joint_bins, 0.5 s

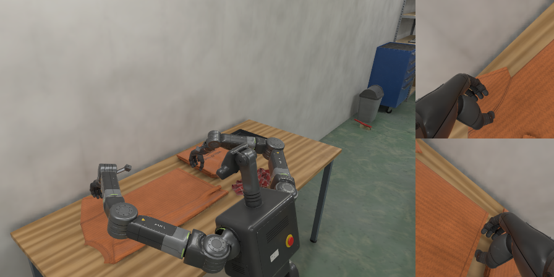R joints 121 51 -92 97 74 -73 48, 625 -245 93, 0 0 -100, 100 2 0, 37, tips 15 21 124, 21 73 125, 4 73 125, -12 73 121, -28 75 109. L joints 120 32 -101 59 89 -59 22, 746 236 79, 0 0 -100, -99 13 0, 36, tips 15 -21 124, 21 -72 125, 4 -73 125, -12 -73 122, -27 -75 109. Torso joints 120. Base. Camera -444 838 992, 61 -66 -43, -73 -68 2

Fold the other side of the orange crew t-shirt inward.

130 131 129 133 128 126 130 98 128 128 128 128 128 128 128 128 128 128 128 128 128 128 128 131 132 127 136 126 127 132 97 128 128 128 128 128 128 128 128 128 128 128 128 128 128 128 128 184 128 128
